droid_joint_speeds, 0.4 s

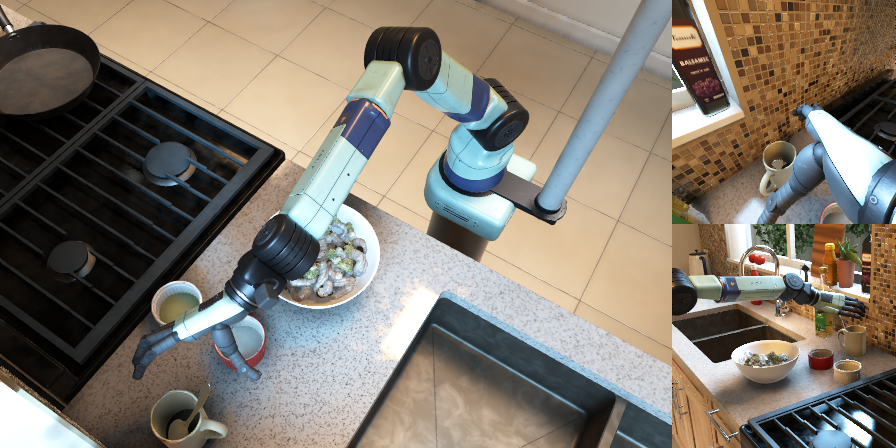R joints -63 44 36 61 -65 28 98, 134 810 166, -31 63 -71, 81 56 15, 96, tips 15 -36 106, 21 130 107, 4 130 108, -13 130 104, -30 122 87. Camera -173 944 1045, 28 -45 -85, -84 -55 2

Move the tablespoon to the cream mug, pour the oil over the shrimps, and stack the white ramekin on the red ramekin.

[-0.07, -0.15, -0.12, -0.02, 0.02, 0.27, 0.22, 0.00, 0.000, 0.011, 0.009, 0.000, -0.010, 0.006, 0.000, -0.003, 0.003, 0.000, -0.008, 0.008, 0.000, -0.005, 0.008]
